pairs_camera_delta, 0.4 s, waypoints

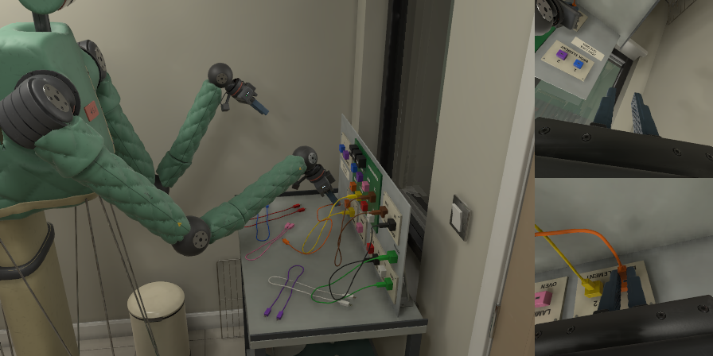R 242 84 1873, 56 72 41, -11 -43 90, 11. L -15 -247 1928, 72 54 43, -39 -20 90, 24. Base. Camera 983, -2 -90 -44

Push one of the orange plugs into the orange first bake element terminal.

R: position x=+10 y=+1 z=+1 rotation rx=+0.0 ry=+0.1 rz=-0.4 grip=-11 | L: position x=+0 y=+0 z=+0 | base forward=+0 left=+0 turn_left=+0.0
